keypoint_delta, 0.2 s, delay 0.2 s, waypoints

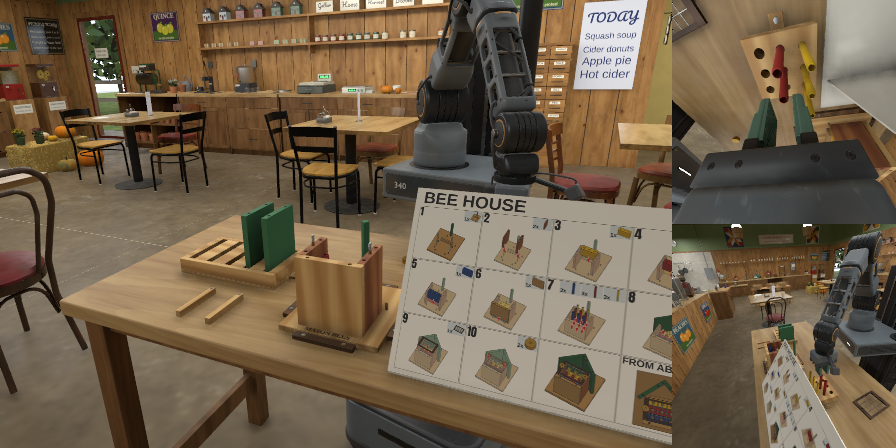R 310 312 807, 0 100 0, -42 0 -91, 23. Base. Camera 468, -1 33 94, 100 3 0

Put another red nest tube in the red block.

R500512501501500499500500499 B500500500
